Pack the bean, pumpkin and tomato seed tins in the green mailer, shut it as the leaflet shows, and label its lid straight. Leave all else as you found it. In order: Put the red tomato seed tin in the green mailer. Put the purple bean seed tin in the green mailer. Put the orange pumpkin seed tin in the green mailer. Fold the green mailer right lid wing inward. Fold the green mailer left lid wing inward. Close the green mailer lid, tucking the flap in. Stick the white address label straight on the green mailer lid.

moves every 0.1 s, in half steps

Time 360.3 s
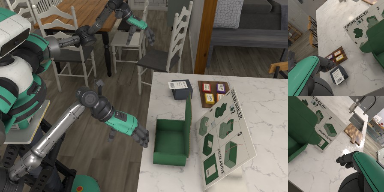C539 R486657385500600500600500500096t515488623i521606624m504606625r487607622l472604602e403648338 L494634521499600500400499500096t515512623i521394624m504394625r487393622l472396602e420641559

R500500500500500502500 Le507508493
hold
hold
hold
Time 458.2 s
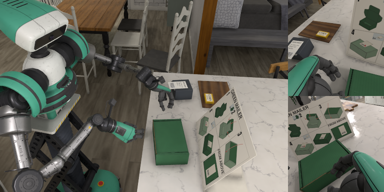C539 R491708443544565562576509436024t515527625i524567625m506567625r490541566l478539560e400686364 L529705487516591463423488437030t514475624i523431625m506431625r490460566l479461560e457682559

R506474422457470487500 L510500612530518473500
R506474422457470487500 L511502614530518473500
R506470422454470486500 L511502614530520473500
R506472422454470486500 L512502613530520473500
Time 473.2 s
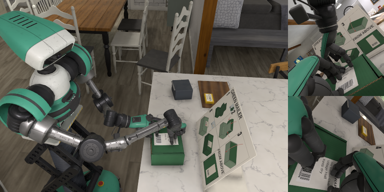C539 R532721440501599487531512594022t515528625i524563625m506566625r490541566l478539560e450686402 L510715446555583505417555496015t515468624i524438625m506439625r490460566l478461560e441725517

Ri501513503 L504500500
L507502501
Ri501514503
Ri501514502
Ri501515502
hold
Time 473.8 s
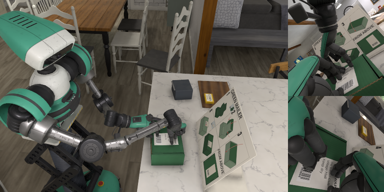C539 R532720440501599487531512594023t515528625i523564625m506567626r490541566l478539560e450686402 L510715446555583505417555496015t515468624i524438625m506439625r490460566l478461560e441725517

R503510501i501516502 L503498505t500504500i500496500m500495500
R503494497498504501500 L496488526t500510500i500490500m500490500
R502476495498508501500i501515502m500499500 L489478547t500512500i500488500m500488500
R497474497 L482470561
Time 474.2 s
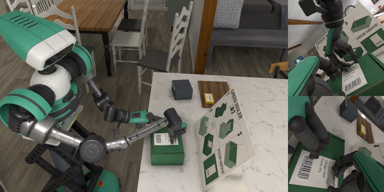C539 R532718439500599486534513593031t515528625i524579627m506567626r490541566l478539560e450686401 L509712452555584505417555496035t515478624i524428625m506428625r490460566l478461560e440725521

R485480500i500493499 L479466565
R460496499500502500500i499488499 L479464565
R446506496i499489499 L480466562e498500543
R462524498i500494499 L482472552e498498538
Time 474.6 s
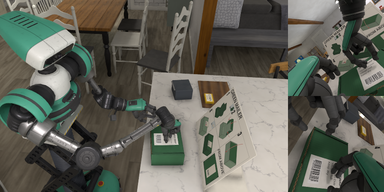C539 R524717439500599486535513593025t515527625i523568626m506567626r490541566l478539560e447691397 L505705466555583504417555496040t515481624i524426625m506426625r490460566l478461560e438726530

R487534500 L487478543e498498529
R498528501 L494488525
R501510502 L498496510
R499490498 L500498500
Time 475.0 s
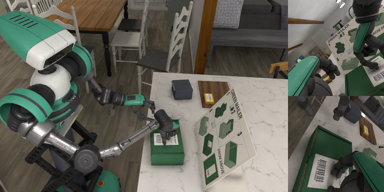C539 R524721439500599486535513593023t515527625i524565625m506566626r490541566l478539560e445694396 L503703470555584505416555496040t515481624i524426625m506426625r490460566l478461560e438726534

R498474496
R495470498
R483482501e496494482
R461494500e481508464
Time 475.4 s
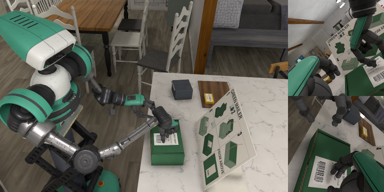C539 R521716439500599485535514593024t515527625i524566625m506566626r490541566l478539560e445692394 L504703470555584505416555496040t515481624i524426625m506426625r490460566l478461560e438726534

R447506500e471522461
R460524499
R485536500
R500528500
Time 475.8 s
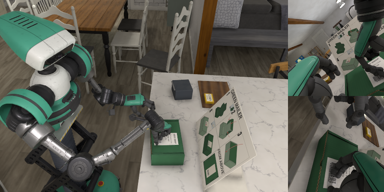C539 R515721439500599486535513593024t515527625i524566625m506566626r490541566l478539560e440697389 L503703470555584505416555496040t515481624i524426625m506426625r490460566l478461560e438726534

R503508501
R501490497
R500472496t500497500i500505501m500503500
R502454490t500492500i500509500m500508500
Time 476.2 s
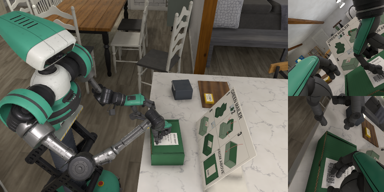C539 R515717439500599486535514593027t515526625i524568626m506568626r490541566l478539560e441696389 L504703470555584505416555496040t515481624i524426625m506426625r490460566l478461560e438726534

R505444482
R509438463
R514434443i500501500
R517432431
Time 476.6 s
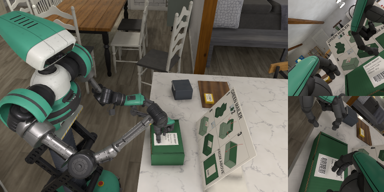C539 R517706432500599485535514593040t515520625i524575625m506574626r490541566l478539560e443690387 L504703470555584505416555496040t515481624i524426625m506426625r490460566l478461560e438726534

R516434433
R513444446
R510458460
R504478480
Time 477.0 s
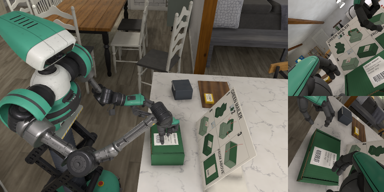C539 R520694419500599486535513593040t515520625i524574625m506574626r490541566l478539560e445682384 L504703470555584505416555496040t515481624i524426625m506426625r490460566l478461560e438726534

hold
R500500500
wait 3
L497500499
L497498499
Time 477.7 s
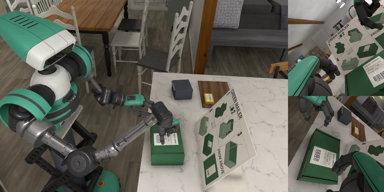C539 R520694419500599486535513593040t515520625i524574625m506574626r490541566l478539560e445682384 L503703470555584505416555496040t515481624i524426625m506426625r490460566l478461560e438726534

hold
L498498501
hold
hold
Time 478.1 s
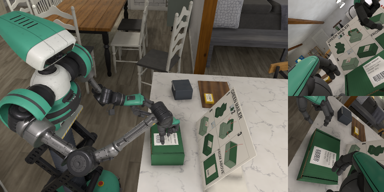C539 R520694419500599486535513593040t515520625i524574625m506574626r490541566l478539560e445682384 L503703470555584505416555496040t515481624i524426625m506426625r490460566l478461560e438726534

L500500500
hold
hold
hold
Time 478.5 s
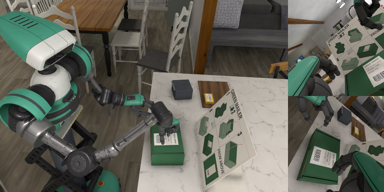C539 R520694419500599486535513593040t515520625i524574625m506574626r490541566l478539560e445682384 L503703470555584505416555496040t515481624i524426625m506426625r490460566l478461560e438726534

done
